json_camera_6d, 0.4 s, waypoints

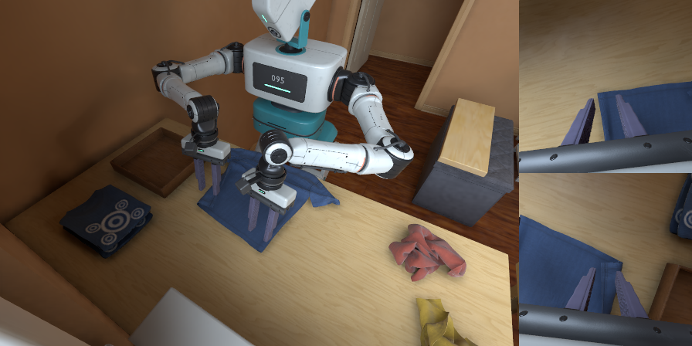R -154 46 816, -5 79 61, -93 -27 27, 39. L 1 154 709, -13 80 58, -79 -44 43, 42. Base. Camera 690, 0 -70 -71
{"right": {"position": [-0.154, 0.046, 0.816], "rotation": [-0.376, 0.553, -0.743, -0.925, -0.271, 0.265], "gripper": 0.039}, "left": {"position": [0.001, 0.154, 0.709], "rotation": [-0.600, 0.407, -0.688, -0.790, -0.437, 0.430], "gripper": 0.042}, "base": [0.000, 0.000, 0.000]}

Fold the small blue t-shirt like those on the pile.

{"right": {"position": [-0.152, 0.088, 0.855], "rotation": [-0.375, 0.554, -0.744, -0.925, -0.271, 0.265], "gripper": 0.039}, "left": {"position": [0.000, 0.199, 0.752], "rotation": [-0.601, 0.407, -0.688, -0.790, -0.437, 0.431], "gripper": 0.042}, "base": [0.000, 0.000, 0.000]}
